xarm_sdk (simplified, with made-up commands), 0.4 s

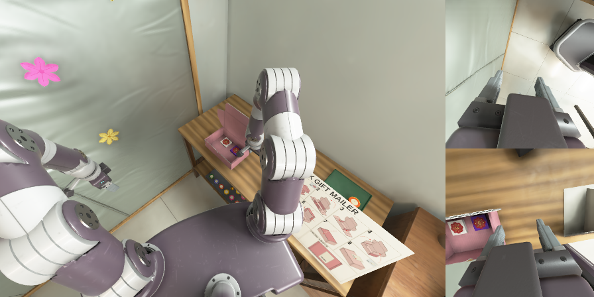R 371 -343 911, 4 -26 -97, -92 -38 7, 70. L 430 332 971, 13 4 -99, -86 -50 -13, 70. Base. Head -20 56. Camera 9 -24 1635, 52 -19 -83, -34 -94 0
right.set_servo_cartesian([370.6, -343.3, 910.8, 176.0, -14.7, -66.7])
right.set_gripper_position(631)
left.set_servo_cartesian([430.1, 332.0, 971.4, -172.5, -1.5, -59.9])
left.set_gripper_position(636)
base.move(0.0, 0.0, 0.0)
head.move(-20.0, 56.0)

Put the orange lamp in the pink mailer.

right.set_servo_cartesian([314.4, -420.5, 931.7, 171.2, -8.1, -68.5])
left.set_servo_cartesian([430.2, 331.9, 971.5, -172.5, -1.4, -59.9])
head.move(-19.9, 56.0)
